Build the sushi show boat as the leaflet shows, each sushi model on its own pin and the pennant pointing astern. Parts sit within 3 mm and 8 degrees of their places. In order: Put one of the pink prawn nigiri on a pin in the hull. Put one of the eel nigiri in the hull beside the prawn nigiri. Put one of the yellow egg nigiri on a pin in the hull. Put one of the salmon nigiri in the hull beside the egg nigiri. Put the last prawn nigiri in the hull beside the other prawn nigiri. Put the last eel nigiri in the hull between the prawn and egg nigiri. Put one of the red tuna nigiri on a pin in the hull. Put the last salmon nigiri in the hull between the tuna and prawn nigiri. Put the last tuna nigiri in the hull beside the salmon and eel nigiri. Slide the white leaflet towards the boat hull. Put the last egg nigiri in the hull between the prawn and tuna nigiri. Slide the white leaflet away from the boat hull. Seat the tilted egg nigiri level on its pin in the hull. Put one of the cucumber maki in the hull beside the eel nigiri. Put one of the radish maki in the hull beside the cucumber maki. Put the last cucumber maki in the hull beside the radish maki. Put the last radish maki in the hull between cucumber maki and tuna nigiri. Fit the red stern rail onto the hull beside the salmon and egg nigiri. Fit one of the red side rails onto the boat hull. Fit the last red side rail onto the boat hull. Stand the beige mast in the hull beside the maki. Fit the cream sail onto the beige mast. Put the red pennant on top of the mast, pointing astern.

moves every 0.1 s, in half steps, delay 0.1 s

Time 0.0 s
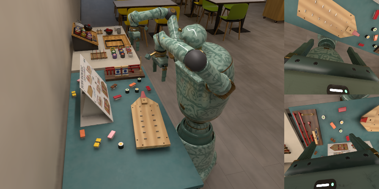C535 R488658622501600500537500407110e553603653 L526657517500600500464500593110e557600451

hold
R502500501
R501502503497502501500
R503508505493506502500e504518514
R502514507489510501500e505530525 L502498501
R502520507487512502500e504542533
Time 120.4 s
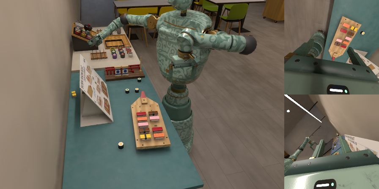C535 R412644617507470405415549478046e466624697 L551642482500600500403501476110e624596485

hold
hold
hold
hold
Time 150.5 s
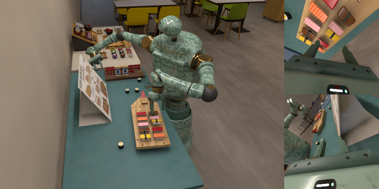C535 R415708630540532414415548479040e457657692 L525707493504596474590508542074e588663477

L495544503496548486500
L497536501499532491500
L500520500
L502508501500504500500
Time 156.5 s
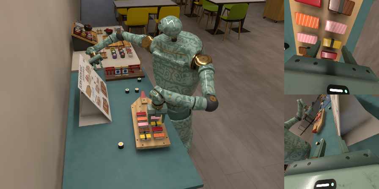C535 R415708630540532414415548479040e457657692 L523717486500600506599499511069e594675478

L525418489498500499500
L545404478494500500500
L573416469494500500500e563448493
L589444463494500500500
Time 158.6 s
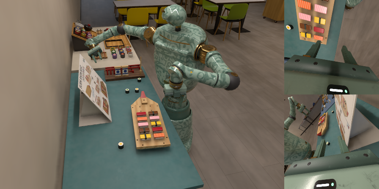C535 R415687630540532414415548478040e460643693 L544679477500600500599500511069e615640480

R500458500e504470501 L500458500e501452509
R500456500e504468501 L502456501e501452509
R502458501e503470499 L502458501e499454508
R500458500e503470499 L500460500e499454508
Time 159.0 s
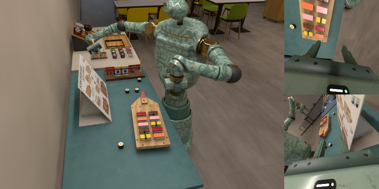C535 R415680630540532414415548479040e460638693 L544671477500600500599501511069e615633482

R500456500e503468499 L500456500e499450508
R500460500501500498500e503470497 L500460500e499452508
R502470501e502476494 L500470500500500500500e499458508
R501482498 L500484500e501474504
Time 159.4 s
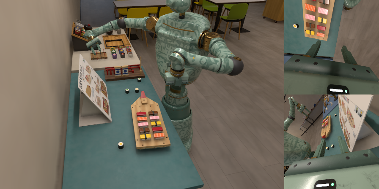C535 R415671630540532414415548479040e461631693 L544663477500600500599500511069e615623483

R501496498 L501494498
hold
L500498500500500500500
hold
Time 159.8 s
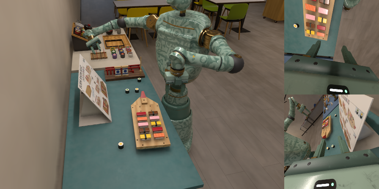C535 R415670629540532414415549479040e461630692 L543662476500600500599500511069e615620484

hold
R511500506513500493503
R525504508527500488505 L500498500
R549512511542498480500
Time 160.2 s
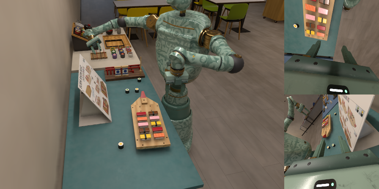C535 R417671630541536416417552482045e461629693 L543662477500600500599500511069e615620484

R570520512555498473503
R580528513561502473500
R577532514564506476500
R573536515567512481500
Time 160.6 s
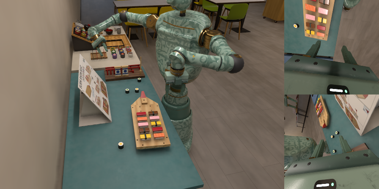C535 R431676633549558435427568507048e465619699 L544662477500600500599500511069e615619484

R565538512567516488500 L500498500
R558540510566522496500
R551538506565528502503
R542538499558536508500
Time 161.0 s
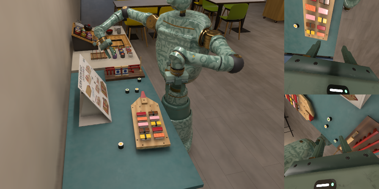C535 R444684635546580462436560548048e468612702 L544662477500600500599500511069e615619484

R538542493555542513500
R535546484549546518500
R533550475544552520500
R530558465535558522500
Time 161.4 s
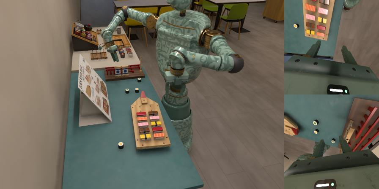C535 R453695631526595486456525586051e466614701 L544662477500600500599500511069e615619484

R527568462529562522500
R521578467522564517500
R514582477518566516500
R501580492516566516500
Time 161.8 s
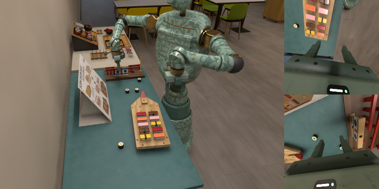C535 R458710624510599494497506600051e463630695 L543662477500600500599500511069e615619484

R493576502512564514500
R489560507508552513500
R489540509507536511500
R491520508505520506500
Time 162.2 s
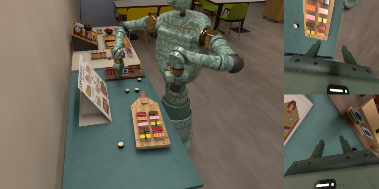C535 R456723625500600500534500594051e464640692 L543662477500600500599500511069e615619484

hold
hold
hold
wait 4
B500502497
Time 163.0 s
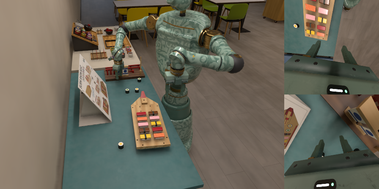C535 R455724625500600500537500593051e464641692 L544662477500600500599500511069e615619484

B500509489
R500498500 B500520476
B501530464
B502539453
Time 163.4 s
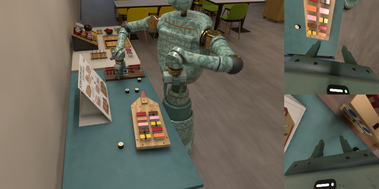C535 R461724628500600500543500590051e474641694 L540662474500600500600500505069e611619476

B503546444
B503552437
B504555433
B504557431
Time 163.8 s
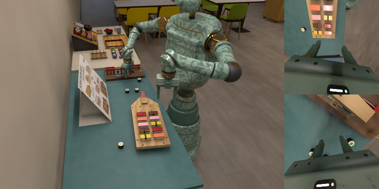C535 R476724631500600500556500583051e495641695 L531662467500600500599500490069e604619462

R500500500 B504556431
B503553435
B503548441
B502541450
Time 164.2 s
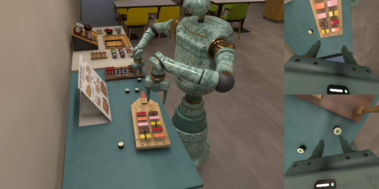C535 R496724632500600500571500570051e527641691 L517662460500600500596500471069e588619441

B501532461
B501523472
B501513484
hold
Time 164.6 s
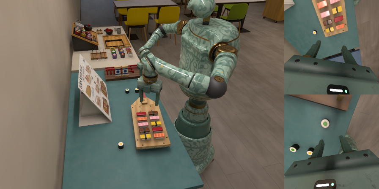C535 R506724631500600500578500562051e546641685 L510662458500600500592500461069e576619430

hold
hold
hold
hold
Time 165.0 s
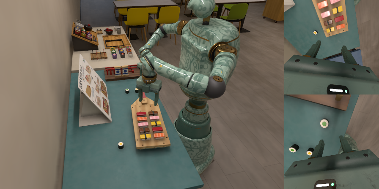C535 R506724631500600500578500562051e547641685 L509662459500600500592500460069e575619429

hold
hold
R490490512
R480486525500502500500
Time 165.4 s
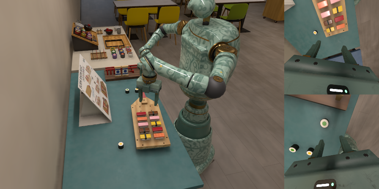C535 R506724631500600500578500562051e547641685 L509662458500600500592500460069e575619429

R466506540500504500500
R462534549500504500500
R471546537
R488542517
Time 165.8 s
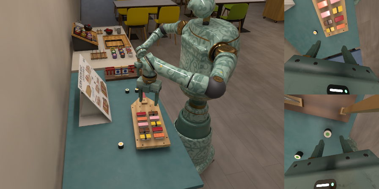C535 R499727640500600500580499560051e547640685 L509662458500600500592500460069e575619429

R499524504
hold
R500500500
hold
R498502499
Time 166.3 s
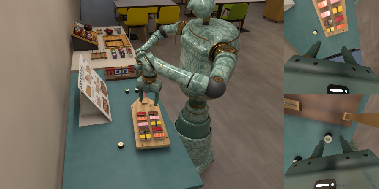C535 R498732640500600500580500560051e547643684 L509662458500600500592500460069e575619429

R492508493498498499500
R483516486498496499500
R487528488500496500500
R495536494
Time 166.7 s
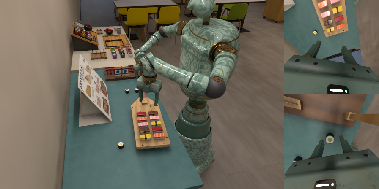C535 R496733639501600500579500562051e546646682 L509662458500600500592500460069e575619429

R500528500
R502518501
hold
hold
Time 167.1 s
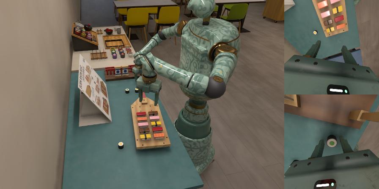C535 R496739638500600500578500562051e545650680 L509662458500600500592500460069e575619429

hold
R502500501500500500476
hold
R500500500
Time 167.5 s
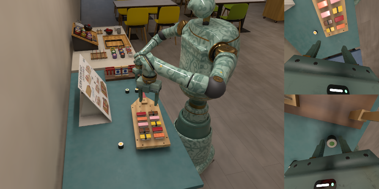C535 R496740638500600500578500562031e545650680 L509662458500600500592500460069e575619429

hold
R500500500500500500494
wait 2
R501478496
R502456486
R506436460
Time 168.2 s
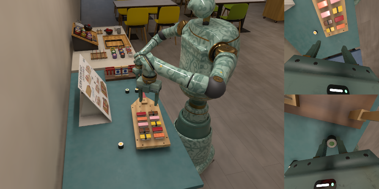C535 R496738638500600500578500562031e545650680 L509662458500600500592500460069e575619429

R513430433
R517434413
R519446401
R520454391500502500500
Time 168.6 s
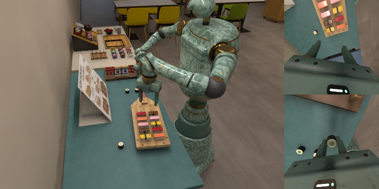C535 R498725626500600500578500562031e543647680 L509662458500600500592500460069e575619429

R520462389
R521468387e445530441
R521470387498502499500e435514433
R521474387e427502425
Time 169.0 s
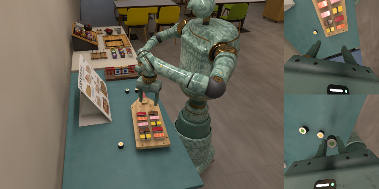C535 R503716603500600500579500562031e533655669 L509662458500600500592500460069e575619429

R522478385e426494416
R522480385e429490406
R520482385e433484399
R522486383498502499500e440480391
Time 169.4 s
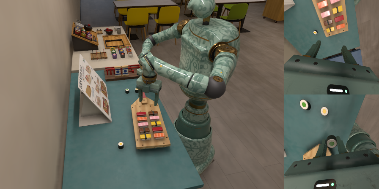C535 R507711579500600500579500561031e518654652 L509662458500600500592500460069e575619429

R522490383e450474388
R522494383e463478384
R522498383e475482381
R522504383e491494382
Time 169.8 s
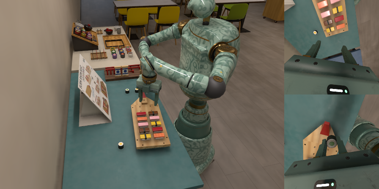C535 R512709555500600501580500561031e507649628 L509662458500600500592500460069e575619429

R522512385e505506386
R521528393e515506394
R518542411497502501500e522512410
R511544445
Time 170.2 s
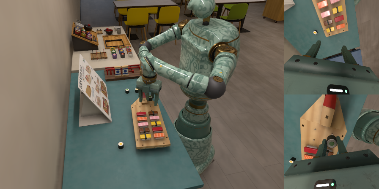C535 R517713529500600501580499561031e508649598 L509662458500600500592500460069e575619429

R507542477
R502526494
R500510500
hold
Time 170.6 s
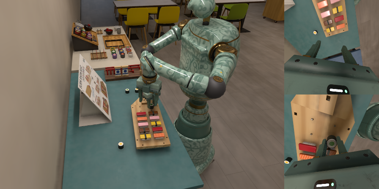C535 R519720523500600500580500560031e511652595 L509662458500600500592500460069e575619429

hold
hold
R501502496
R502502492
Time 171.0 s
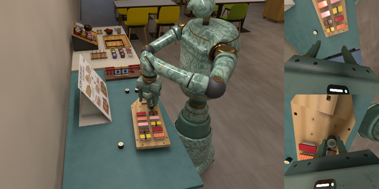C535 R518720523500600500580500560031e511652595 L509662458500600500592500460069e575619429

R504504489
R502506492
R503508499
R502508501
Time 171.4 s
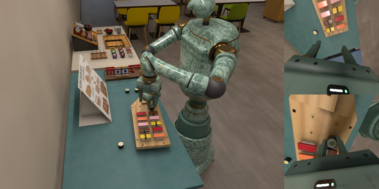C535 R519721521500600500580500560031e512653593 L509662458500600500592500460069e575619429

R502510501
R500510500e499496496
R500510500e497492495
R500508500e499494497
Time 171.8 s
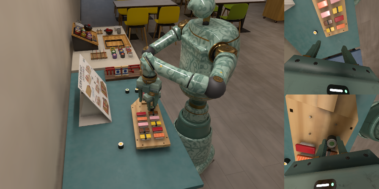C535 R519724521500600500580500560031e512653593 L509662458500600500592500460069e575619429

R502510501
R500506500
hold
hold
R500502500500500500510
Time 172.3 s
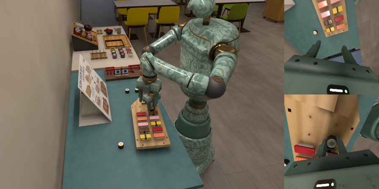C535 R519725521500600500580500560031e512653592 L509662458500600500592500460069e575619429

R500500500500500500508
hold
hold
R501492503
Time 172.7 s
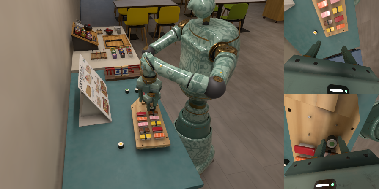C535 R519725521500600500580500560039e512653592 L509662458500600500592500460069e575619429

R502470501
R497450510
R485438541
R474442576500500500503
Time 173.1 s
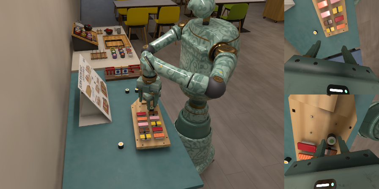C535 R519720522500600500580500560039e510650594 L509662458500600500592500460069e575619429

R464456600
R461472609500498500503
R461482616
R463490618501498498503
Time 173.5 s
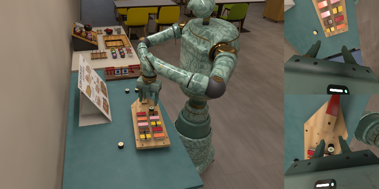C535 R512710541499600499580501560045e504643613 L509662458500600500592500460069e575619429

R460498620
R458506619
R461512616
R463520616502498501500
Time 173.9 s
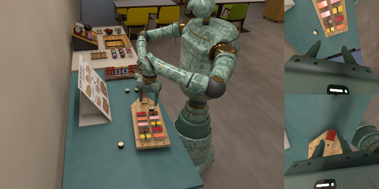C535 R503710565500600499579501561048e505640637 L509662458500600500592500460069e575619429

R464534614
R466548607502498501503
R471566592
R478576569
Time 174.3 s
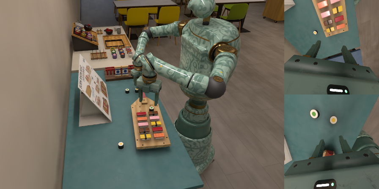C535 R494718591500600499578501562051e515640658 L509662458500600500592500460069e575619429

R488570538e510520503
R495550515502500501500e501516492
R499524502
hold
